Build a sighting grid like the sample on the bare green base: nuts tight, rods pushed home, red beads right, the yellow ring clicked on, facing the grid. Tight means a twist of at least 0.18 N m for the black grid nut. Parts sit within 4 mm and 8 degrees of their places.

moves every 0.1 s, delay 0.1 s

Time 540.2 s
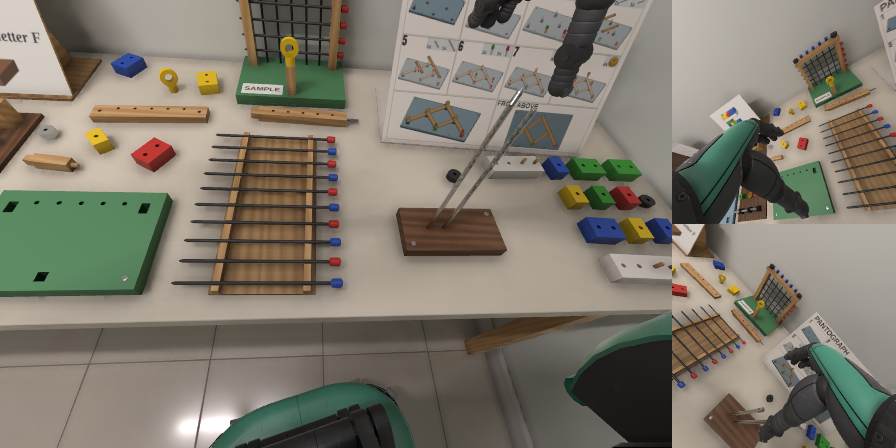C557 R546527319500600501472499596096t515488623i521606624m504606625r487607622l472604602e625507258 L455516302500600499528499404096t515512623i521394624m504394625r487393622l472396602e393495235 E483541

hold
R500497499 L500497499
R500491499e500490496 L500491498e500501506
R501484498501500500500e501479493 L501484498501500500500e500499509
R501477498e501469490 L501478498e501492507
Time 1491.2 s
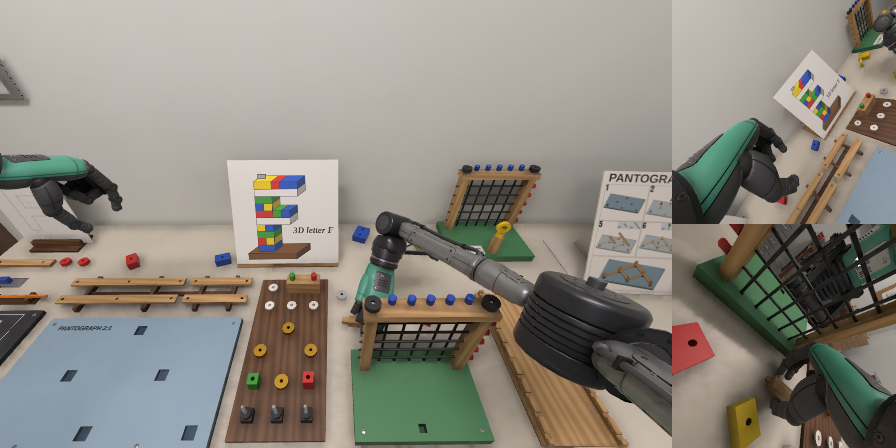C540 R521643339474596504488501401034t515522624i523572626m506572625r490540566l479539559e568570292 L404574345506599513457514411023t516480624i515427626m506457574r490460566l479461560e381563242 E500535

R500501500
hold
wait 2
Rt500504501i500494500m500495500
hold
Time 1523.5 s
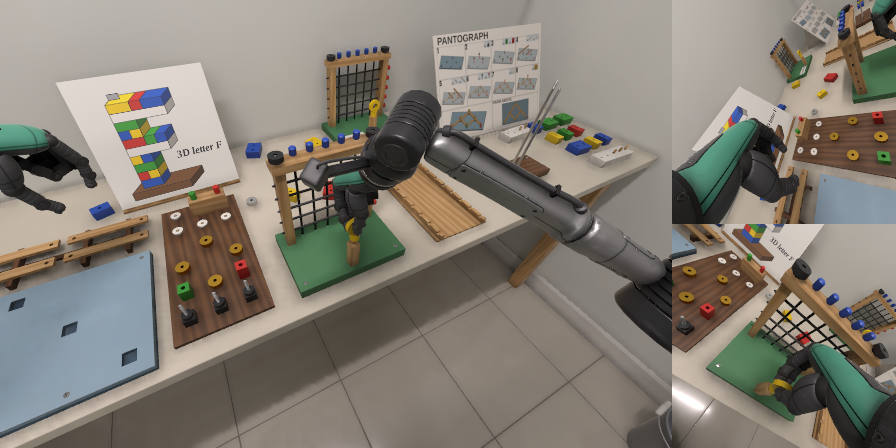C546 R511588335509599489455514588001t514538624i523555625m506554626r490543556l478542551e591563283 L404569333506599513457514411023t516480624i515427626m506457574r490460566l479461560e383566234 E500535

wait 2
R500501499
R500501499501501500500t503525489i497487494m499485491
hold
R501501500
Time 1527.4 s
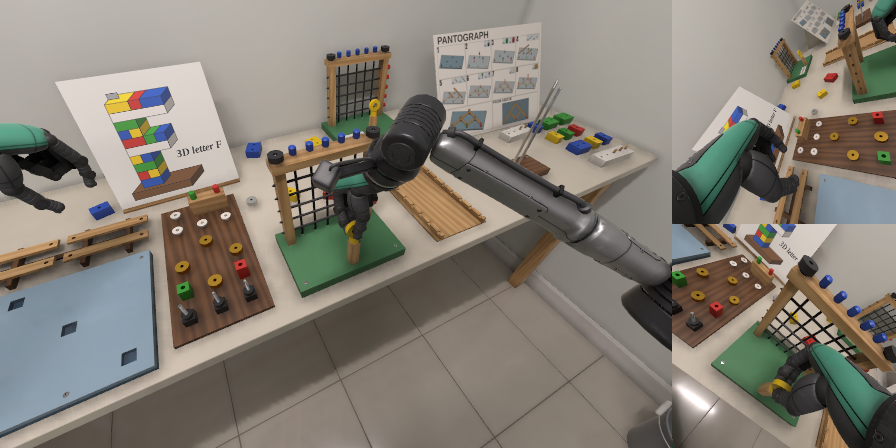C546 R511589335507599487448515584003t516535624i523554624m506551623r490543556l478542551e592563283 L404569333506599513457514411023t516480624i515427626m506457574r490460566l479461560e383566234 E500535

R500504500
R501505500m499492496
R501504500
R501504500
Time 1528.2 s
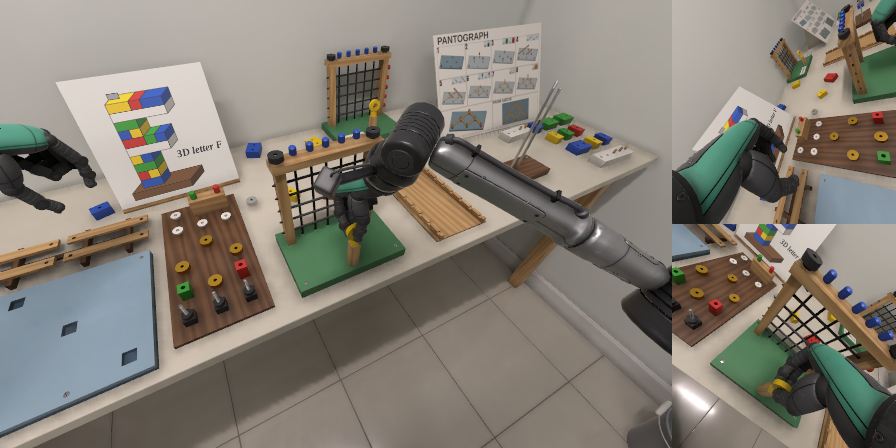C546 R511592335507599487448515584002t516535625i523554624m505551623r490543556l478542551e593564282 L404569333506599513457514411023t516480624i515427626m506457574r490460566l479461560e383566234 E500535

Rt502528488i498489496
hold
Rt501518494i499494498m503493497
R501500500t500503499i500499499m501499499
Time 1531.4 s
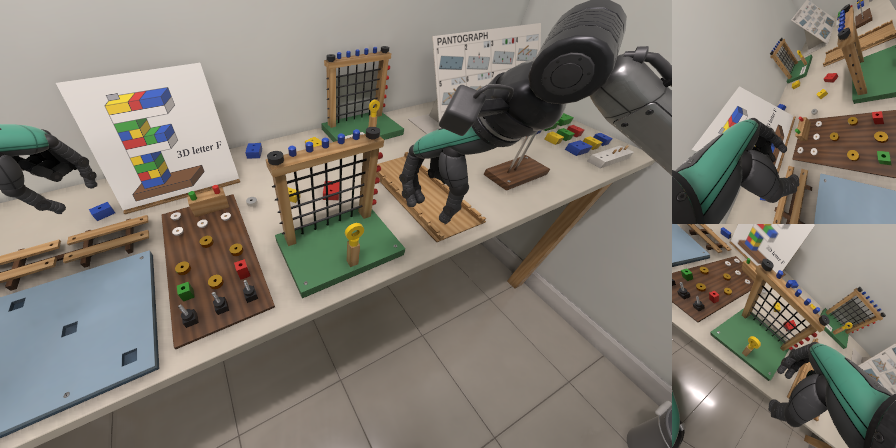C546 R537568327507599487448515584040t515519624i524574625m506574625r490540566l478539560e610554272 L404569333506599513457514411023t516480624i515427626m506457574r490460566l479461560e383566234 E500535

done
